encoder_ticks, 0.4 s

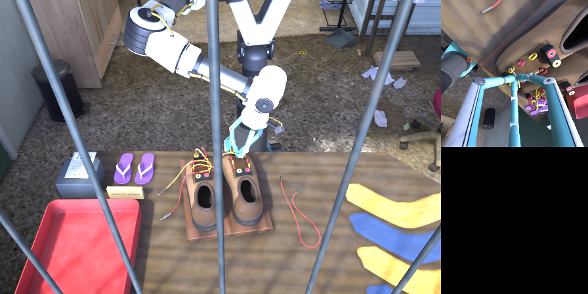R joints 100 31 -115 100 -89 85 -43, 451 -143 914, -7 -27 -96, 35 -91 23, 1, tips 0 -5 199, 8 5 199, -6 2 199. Torso joints 396. Base. Camera 1298 -304 1835, -69 8 -72, 14 99 -2
3183,2405,739,3188,1039,3016,1560,1,0,-5,199,8,5,199,-6,2,199,396,0,0,2048

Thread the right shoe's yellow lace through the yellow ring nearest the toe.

3182,2445,751,3224,1015,2972,1489,0,0,1,196,-1,0,196,1,-1,196,396,0,0,2048
